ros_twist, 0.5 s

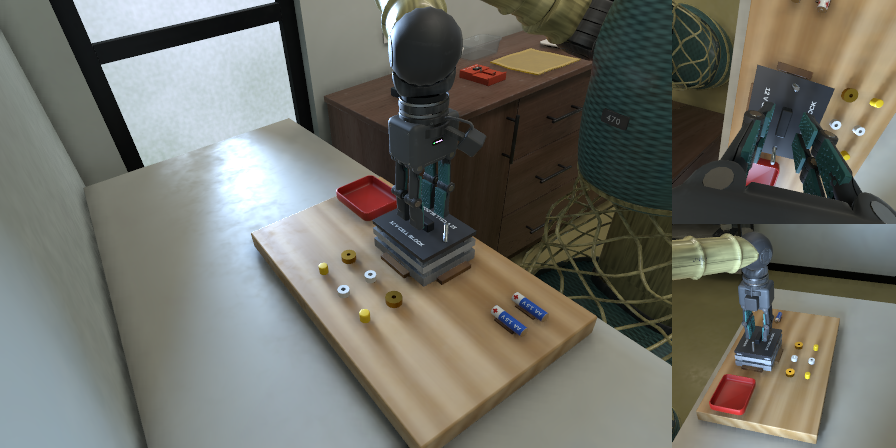R 710 120 124, 0 0 -100, 98 19 0, 35. Camera 982 591 504, -22 -77 -60, -93 35 -11

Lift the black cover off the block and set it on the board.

twist: {linear: {x: 0.000, y: 0.000, z: -0.027}, angular: {x: 0.00, y: 0.00, z: 0.01}}
gripper: {position: 0.035}
